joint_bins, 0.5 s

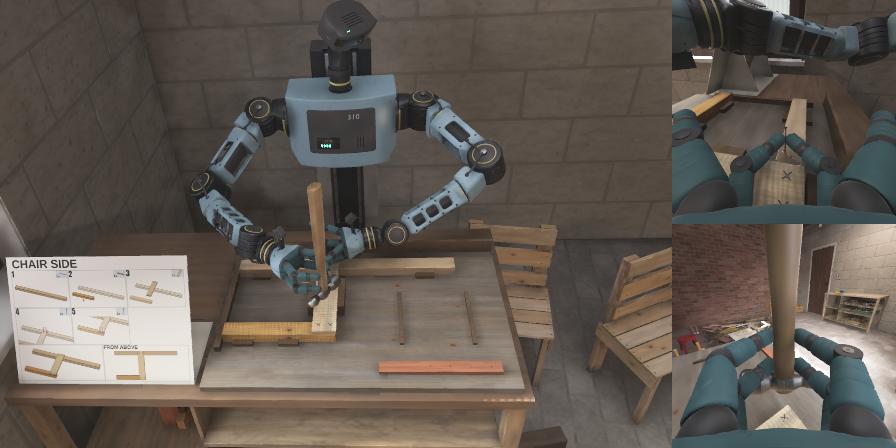R joints 56 35 -56 81 129 -18 23, 672 -39 202, 60 80 0, 80 -60 0, 16, tips 19 -16 130, 19 16 131, -19 17 130, -19 -17 130. L joints 82 39 -112 104 -136 -21 -60, 458 -77 102, 16 -98 -10, -99 -16 0, 112, tips 19 91 116, 19 -91 117, -19 -6 131, -19 10 131. Torso joints 610. Base. Camera 1608 74 1083, -79 -6 -61, -3 100 -6

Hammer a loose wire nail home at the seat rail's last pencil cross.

128 128 128 128 128 128 128 3 128 128 128 128 128 128 128 128 128 128 128 128 122 126 128 124 127 125 124 255 128 128 128 128 128 128 128 128 128 128 128 128 128 128 128 128
